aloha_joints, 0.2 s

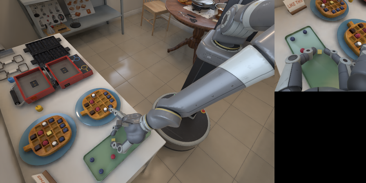R joints -24 58 -36 105 71 -8 78, 706 -178 47, 45 -51 -73, -72 -69 3, 22, tips 0 -24 176, 30 124 157, 0 21 179, -30 122 159. Torso joints 827. Camera 823 -2 635, -51 -34 -79, -60 80 5
[-0.428, 1.009, -0.620, 1.836, 1.238, -0.136, 1.356, 0.14, 0.000, -0.024, 0.176, 0.030, 0.124, 0.157, 0.000, 0.021, 0.179, -0.030, 0.122, 0.159, 0.827]

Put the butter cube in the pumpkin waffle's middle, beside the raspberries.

[-0.394, 1.019, -0.575, 1.825, 1.217, -0.176, 1.385, 0.14, 0.000, -0.024, 0.176, 0.030, 0.124, 0.157, 0.000, 0.021, 0.178, -0.030, 0.125, 0.156, 0.827]
